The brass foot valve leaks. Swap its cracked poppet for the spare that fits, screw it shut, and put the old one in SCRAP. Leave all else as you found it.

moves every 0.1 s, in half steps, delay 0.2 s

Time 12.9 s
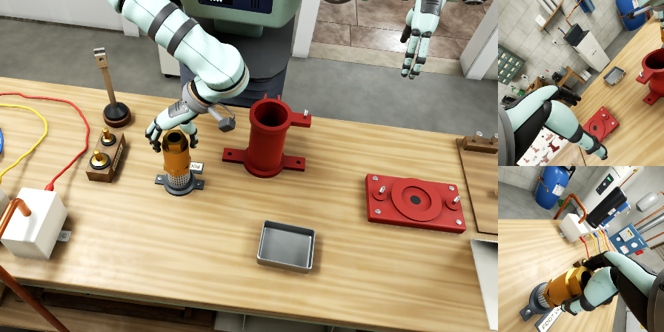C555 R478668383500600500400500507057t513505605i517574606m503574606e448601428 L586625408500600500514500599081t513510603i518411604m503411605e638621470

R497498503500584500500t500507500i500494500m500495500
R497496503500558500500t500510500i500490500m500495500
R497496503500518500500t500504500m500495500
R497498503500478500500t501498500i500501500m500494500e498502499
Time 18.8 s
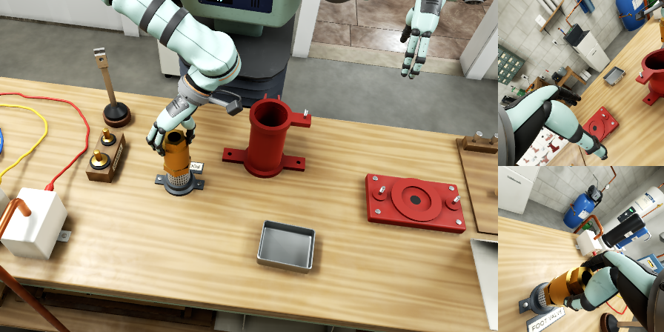C555 R478668383500600500422500438044t512511604i519568605m503567605e433596432 L585625408500600500514500599081t513510603i518411604m503411605e638621470

R499496502500406500500t502521497i499486498m501492499
R497496503501406498500t502520497i499487498m501493499
R497496503500406497500t502519497
R500496503500408497500t501514498i499490499m500494499
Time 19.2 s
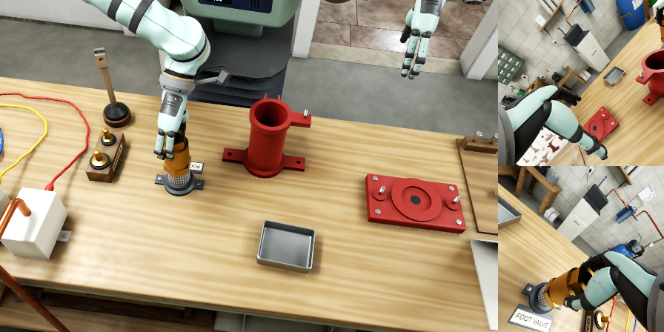C555 R478668383499600500483500401045t512511605i518568605m503568605e416598437 L586625408500600500514500599081t513510603i518411604m503411605e638621470

R500496503501424498500t500505500i500496500m500498500
R499496502501444498500t500499500i501500500m500501500
R499496502498472499500t500499500i500501500
R499496504498500499500t500499500i500502500m500502500
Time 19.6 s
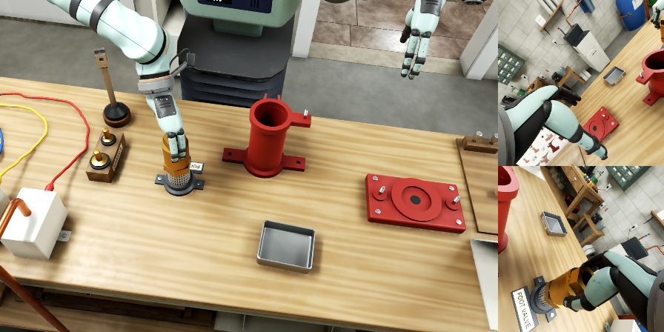C555 R478668382500600500547500412047t512509605i518570605m503569606e406603441 L585625408500600500514500599081t513510603i518411604m503411605e638621470

R499498504500526500500t500498500i500502500m500503500
R499498502502548501500t500494500i500505500m500506500
R499498502502574501500t500495500i500505500m501505500
R500498503500596500500t500498500i500503500m501502500
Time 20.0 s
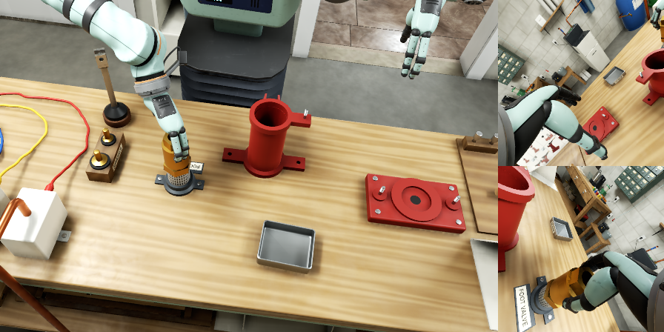C555 R477668383500600500533500406054t512506605i518573606m503572606e408601440 L586625408500600500514500599081t513510603i518411604m503411605e638621470

R499496502500606500500t501500500i500499500
R499496502499610502500t501501500m500499500
R499496502499610502500
R499496502499608502500
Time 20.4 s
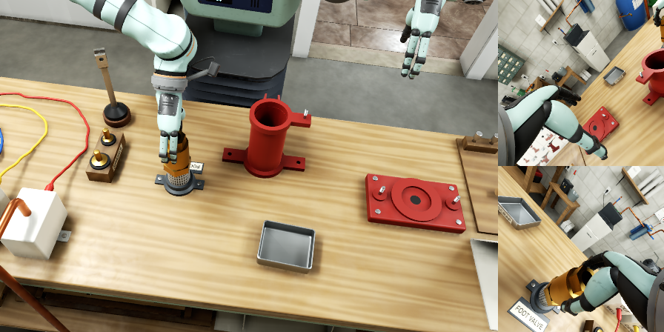C555 R477668383501600501468501405058t512504605i518575606m504575606e423597434 L586625408500600500514500599081t513510603i518411604m503411605e638621470

R497498503500608503500
R499496504500608503500e581524480
R499496504500608500500
R499498504500608500500
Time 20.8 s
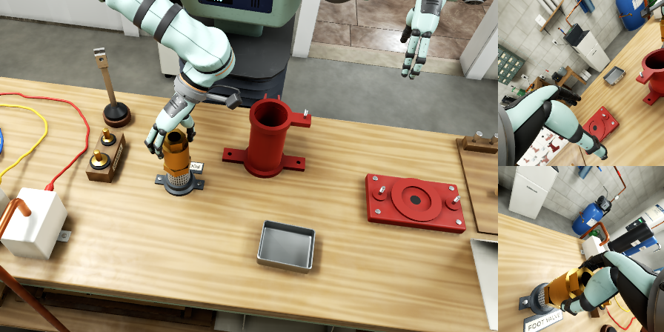C555 R477668382500600500409500459057t513504605i518574606m503574606e442598429 L586625408500600500514500599081t513510603i518411604m503411605e638621470

R499498502500606500500
R500498503500602500500t500502500i500498500m500497500
R499498504500584500500t500508500i500492500m500492500
R497496503500556500500t500510500i500490500m500495500
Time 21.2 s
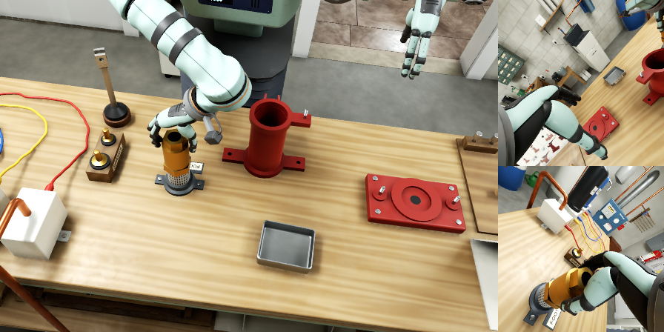C555 R478668382501600500408500539057t513505605i518574606m503574606e454605427 L586625408500600500514500599081t513510603i518411604m503411605e638621470

R497496503500514500500t500504500i500496500m500495500
R497498503500474500500t501504499i499497499m500498499
R497498503500438500500t502518497i499489498m500493498
R497496503499414502500t502530493i499480496m500490497e471472506
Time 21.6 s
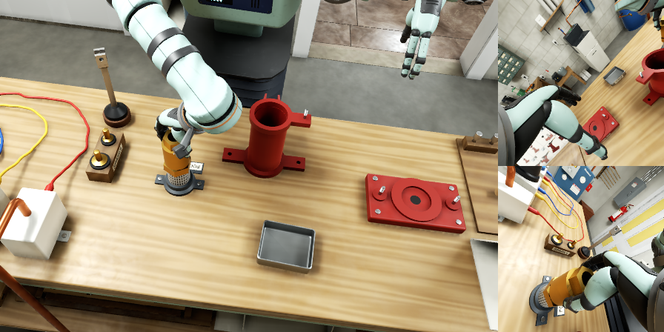C555 R478668383500600500423500563048t512509605i518569606m503569606e455607427 L585625408500600500514500599081t513510603i518411604m503411605e638621470

R497496503500406500500t502533491i500478496m501489497
R497496503500404500500t502535490i500476495m501487497
R497496503498406499500
R497496500498406499500t503534491i499477495
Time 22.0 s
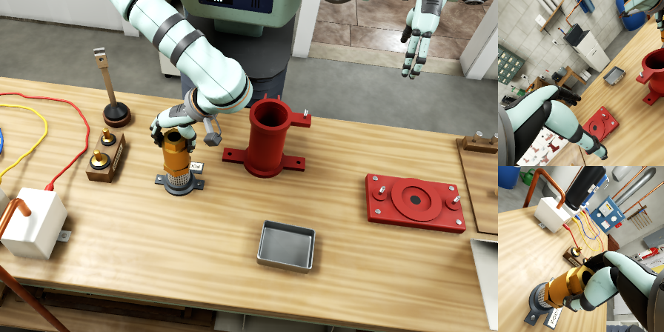C555 R478668383500600501400500505044t513511604i518568605m503567605e447600428 L586625408500600500514500599081t513510603i518411604m503411605e638621470

R499496502500406500500t502531492i499479496m500488498e434490512
R499496502500406500500t502528494i499482497m500490498
R499496502501406498500t502524495i499484497m501491498
R499496502501406498500t502521496i499486498m501492498
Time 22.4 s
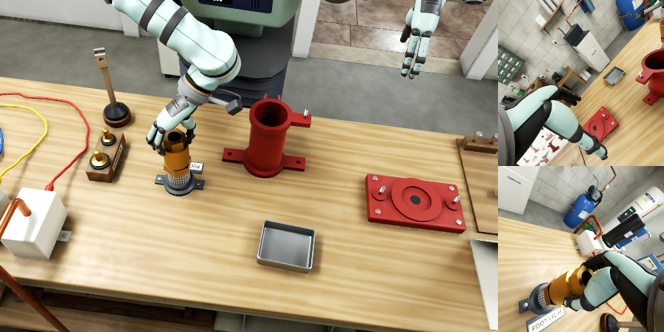C555 R477668383500600500428500431044t512510604i519568605m503567605e433596432 L585625408500600500514500599081t513510603i518411604m503411605e638621470

R499496502500406500500t502519497i499487499m501493499
R500496503500406500500t501518498i499488499
R500496503501406498500t501520497i499486498
R499496504500408497500t501516498i500489499m500493499
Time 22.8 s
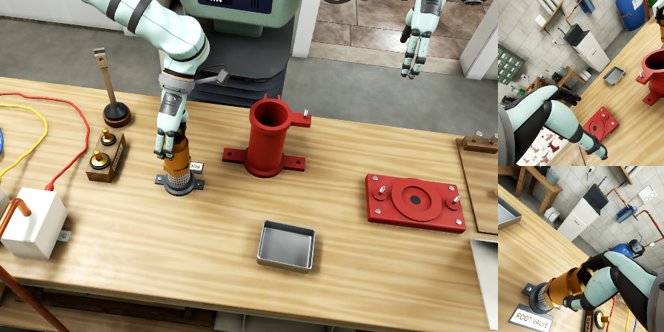C555 R477668383499600500483500401045t513510604i518568605m503567605e416598437 L585625408500600500514500599081t513510603i518411604m503411605e638621470

R499496504498424499500t500506500i500496500m500498500
R499496502498444499500t500499500i500501500m500501500
R499496502501468498500t500499500i500501500
Rt500498500i500502500m500502500
